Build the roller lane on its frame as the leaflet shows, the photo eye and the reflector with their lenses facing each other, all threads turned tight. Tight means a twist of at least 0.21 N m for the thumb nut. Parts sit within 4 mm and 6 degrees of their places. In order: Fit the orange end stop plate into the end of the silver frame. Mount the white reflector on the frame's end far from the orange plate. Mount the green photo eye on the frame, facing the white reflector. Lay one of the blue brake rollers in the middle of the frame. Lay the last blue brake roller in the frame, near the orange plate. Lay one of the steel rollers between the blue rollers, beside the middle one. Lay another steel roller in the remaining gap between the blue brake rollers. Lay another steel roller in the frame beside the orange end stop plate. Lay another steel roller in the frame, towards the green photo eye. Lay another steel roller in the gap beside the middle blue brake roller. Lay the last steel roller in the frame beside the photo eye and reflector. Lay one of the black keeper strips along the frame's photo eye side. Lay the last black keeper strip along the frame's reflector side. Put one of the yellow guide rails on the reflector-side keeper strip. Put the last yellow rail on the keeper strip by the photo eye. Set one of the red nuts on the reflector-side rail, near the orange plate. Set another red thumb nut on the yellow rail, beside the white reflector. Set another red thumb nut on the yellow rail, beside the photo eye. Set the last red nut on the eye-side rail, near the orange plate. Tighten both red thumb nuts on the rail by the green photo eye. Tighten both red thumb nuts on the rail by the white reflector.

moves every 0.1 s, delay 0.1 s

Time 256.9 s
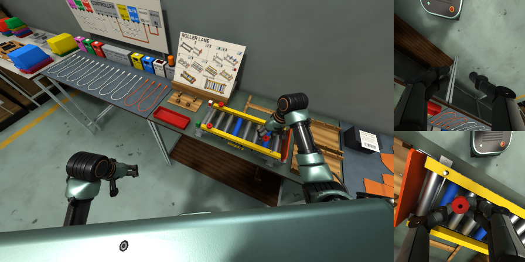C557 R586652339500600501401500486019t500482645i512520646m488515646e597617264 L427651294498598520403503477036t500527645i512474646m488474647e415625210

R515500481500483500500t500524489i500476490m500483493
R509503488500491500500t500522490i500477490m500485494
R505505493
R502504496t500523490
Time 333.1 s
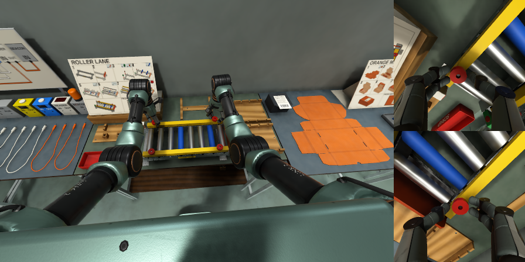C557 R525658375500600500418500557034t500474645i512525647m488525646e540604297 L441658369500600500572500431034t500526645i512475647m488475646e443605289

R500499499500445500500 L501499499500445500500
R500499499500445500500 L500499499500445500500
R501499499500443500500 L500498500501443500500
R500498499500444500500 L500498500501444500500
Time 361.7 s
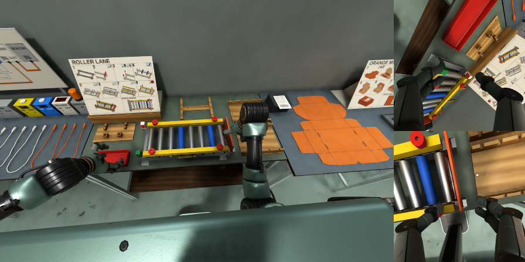C557 R546647335498598521600503494059t500462645i512538646m488538646e549629257 L413637310495580560439450561060t500539645i512462647m488462647e364573217

R526500452501497499500
R524500456498497499500
R521500461497498500500
R519501466497498500500
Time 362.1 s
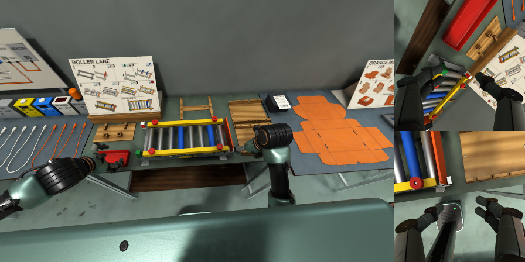C557 R556647316498597523600502498059t500462645i512538646m488538646e567631237 L412637311495580560439450561060t500539645i512462647m488462647e364573217

R514506475
R508512485499499500500
R503510492
R501504497
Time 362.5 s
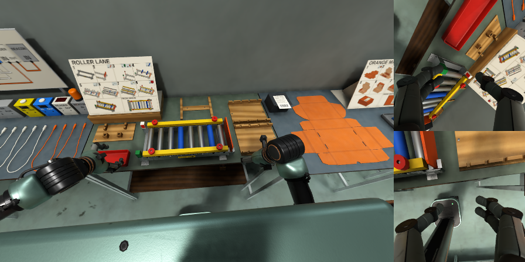C556 R561651307498598520600502500059t500462645i512538646m488538646e585625227 L412637311495580560439450561060t500539645i512462647m488462647e364573217

hold
hold
hold
hold
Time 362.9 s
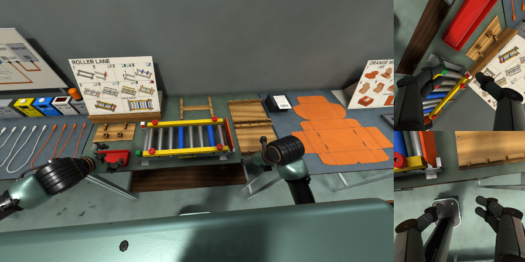C557 R561651306498598520600502500059t500462645i512538646m488538646e587625225 L413637310495580560439450561060t500539645i512462647m488462647e364573217

hold
R501500500
hold
hold
hold
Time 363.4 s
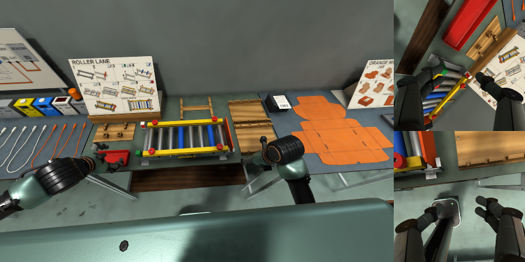C557 R561651307498598520600502500059t500462645i512538646m488538646e587625226 L412637310495580560439450561060t500539645i512462647m488462647e364573217

hold
hold
hold
hold
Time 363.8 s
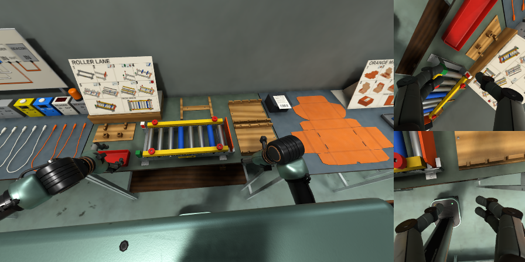C557 R561651307498598520600502500059t500462645i512538646m488538646e587625226 L412637310495580560439450561060t500539645i512462647m488462647e364573217

hold
hold
hold
hold
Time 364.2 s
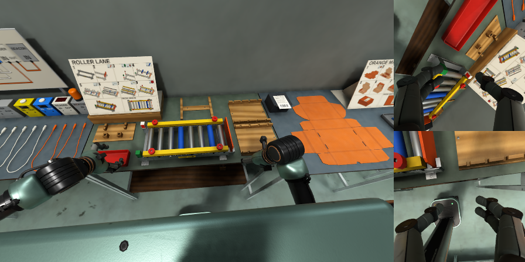C557 R561651307498598520600502500059t500462645i512538646m488538646e587625226 L412637310495580560439450561060t500539645i512462647m488462647e364573217

done
